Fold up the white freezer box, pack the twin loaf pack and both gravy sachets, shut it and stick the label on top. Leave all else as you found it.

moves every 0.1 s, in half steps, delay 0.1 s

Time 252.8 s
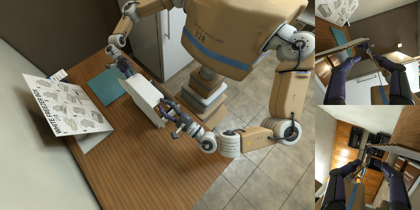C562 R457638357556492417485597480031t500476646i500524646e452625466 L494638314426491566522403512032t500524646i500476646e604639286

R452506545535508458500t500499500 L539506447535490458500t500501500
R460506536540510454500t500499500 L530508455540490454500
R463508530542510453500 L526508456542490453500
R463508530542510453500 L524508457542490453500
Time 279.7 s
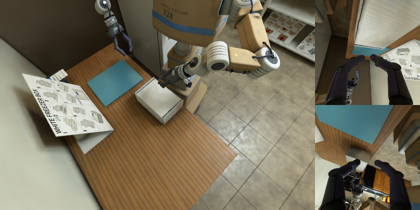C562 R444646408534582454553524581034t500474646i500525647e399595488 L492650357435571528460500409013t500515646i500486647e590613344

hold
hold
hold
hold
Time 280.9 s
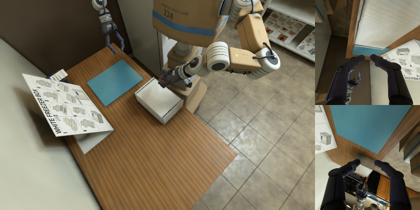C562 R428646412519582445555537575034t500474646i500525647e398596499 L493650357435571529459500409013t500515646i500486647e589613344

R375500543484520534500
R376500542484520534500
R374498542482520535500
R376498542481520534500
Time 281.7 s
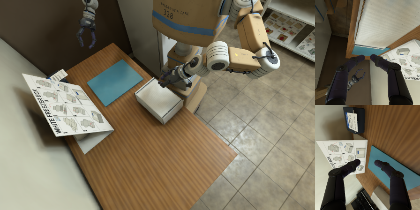C562 R375646428468563429545576547034t500474646i500525647e407600531 L493650357435571529459500409013t500515646i500486647e589613344

R380520490485516525500
R392532457490510519500
R411540426493506511500e458526411
R433540415
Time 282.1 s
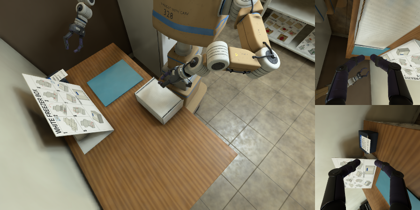C562 R350651424453551428536586537034t500474646i500525647e405603528 L493650357435571528459500409013t500515646i500486647e589613344

R456528427498502504500
R476520452
R491508476
hold
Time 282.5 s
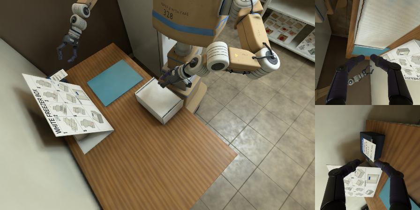C562 R341657411452550428535586536034t500474646i500525647e400607512 L493650357435571529459500409013t500515646i500486647e589613344

hold
hold
hold
hold
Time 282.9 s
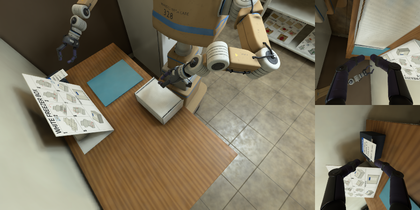C562 R341658411451549428535587536034t500474646i500525647e400607511 L493650357435571529459500409013t500515646i500486647e589613344

R504494499
R506494498
hold
hold
hold
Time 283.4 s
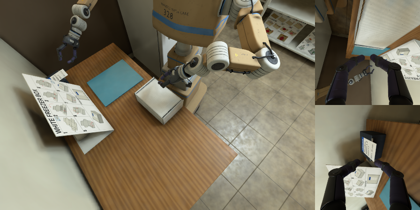C562 R341657410451549428535587536034t500474646i500525647e400607510 L493650357435571529459500409013t500515646i500486647e589613344

R501512494
R498528491
R496544485
R493548482
R491542476
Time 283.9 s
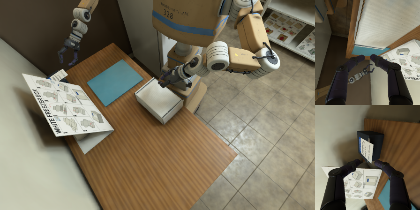C562 R340663409451549428535587536034t500474646i500525647e399610507 L493650357435571529459500409013t500515646i500486647e589613344

R484530471
R482516468500500500500
R482508468
R486502473
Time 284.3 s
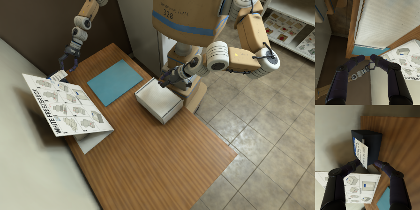C562 R337670403452550428535586536034t500474646i500525647e399614498 L493650357435571529459500409013t500515646i500486647e589613344

R488500479
hold
R500496497
hold
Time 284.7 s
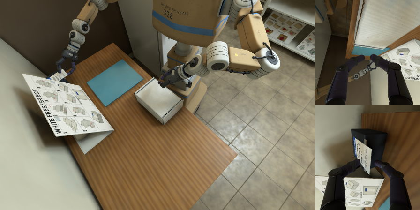C562 R334672398452550428535586536034t500474646i500525647e400616492 L493650357435571529459500409013t500515646i500486647e589613344

Rt500505500i500494500
hold
Rt500506500i500494500
Rt500505500i500494500
Rt500505500i500494500
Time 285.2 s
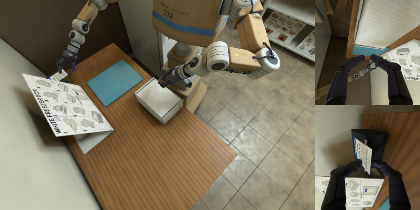C562 R334672398452550428535586536024t500479646i500520647e400616492 L493650357435571529459500409013t500515646i500486647e589613344

Rt500505500i500494500
Rt500505500i500494500
Rt500505500i500494500
Rt500505500i500494500
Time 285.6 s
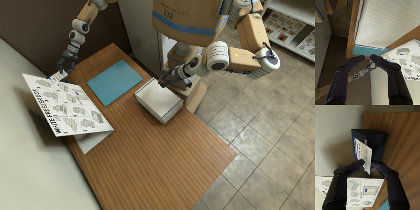C562 R334672398452550428535586536011t500485646i500513647e400616492 L493650357435571529459500409013t500515646i500486647e589613344

Rt500505500i500494500
Rt500505500i500494500
Ri500498499
Rt500504498i500493497
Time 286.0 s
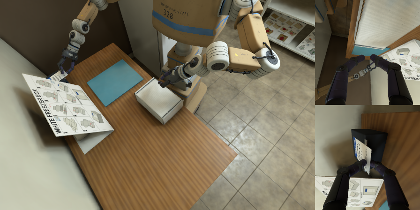C562 R334672398452550428535586536000t500491647i500508647e400616492 L493650357435571529459500409013t500515646i500486647e589613344

Rt500508495i500487493
Rt500510494i500483491
hold
Rt500511495i500485493
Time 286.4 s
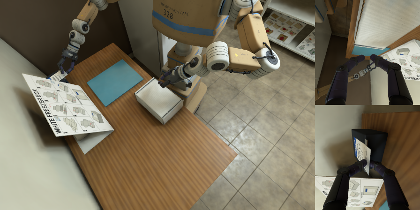C562 R334671398452549428535587536000t500492646i500506646e400616492 L493650357435571529459500409013t500515646i500486647e589613344

hold
hold
hold
hold
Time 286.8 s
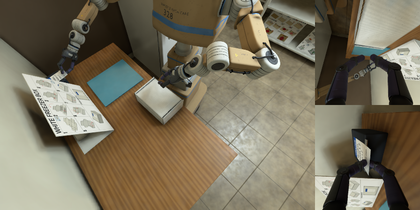C562 R334671398452549428535587536000t500492645i500505646e400616492 L493650357435571529459500409013t500515646i500486647e589613344

hold
R504488502
R504480502
R504470502
R504464502
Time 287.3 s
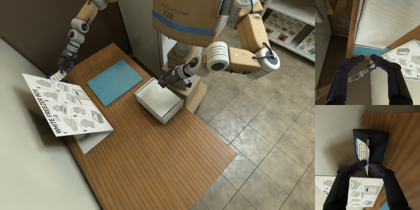C562 R334670398452550428535586536000t500492645i500504646e399615492 L492650357435571529459500409013t500515646i500486647e589613344

R503466503
R503472500
R503484500
hold
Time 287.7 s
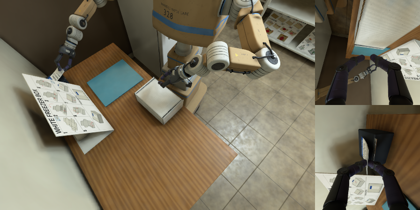C562 R334664398452550428535586536000t500492645i500504646e399613494 L493650357435571529459500409013t500515646i500486647e589613344

hold
R503490500 L504492502
R503476500e503492495 L504478502e493488501
R503458500e505484496 L503462500e490476503
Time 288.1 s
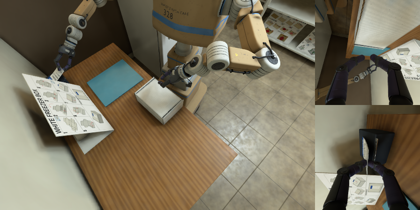C562 R334663398452550428535586536000t500492645i500504646e399612494 L493649357435571529459500409013t500515646i500486647e589613344

R504450502e506478495 L501454502e490466503
R504456502e506478492 L503458503e493464504
R503470500e505486491 L503468500e493474504
R503486500e505500491 L503484500
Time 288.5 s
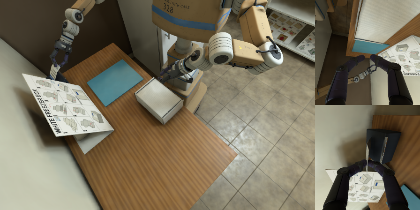C562 R334655398452550428535586536000t500492645i500504646e400608494 L493641357435571529459500409013t500515646i500486647e588607345

hold
hold
hold
hold
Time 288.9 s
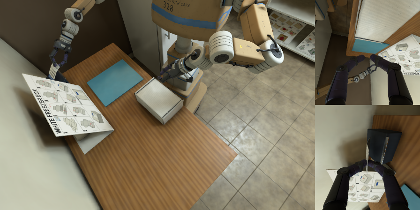C562 R334655398452550428535586536000t500492645i500504646e400608494 L493640357435571529459500409013t500515646i500486647e588606345

R509482511 L498502488500496500500
R515466519 L490510472500488500500e499492498
R523448531 L478522445500478500500
R527442540498498501500 L472530422500470500500
